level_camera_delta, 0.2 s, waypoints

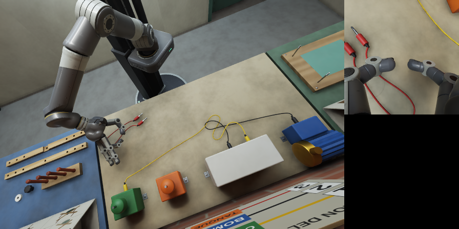R -361 694 196, 61 78 -13, -4 -14 -99, 21, tips 0 -24 158, 30 125 157, 0 21 160, -30 124 157. Base. Camera 761, -15 91 39, 99 16 0

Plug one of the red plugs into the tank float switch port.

R499503520501481499501t500499500i500500500m500500500r500500500
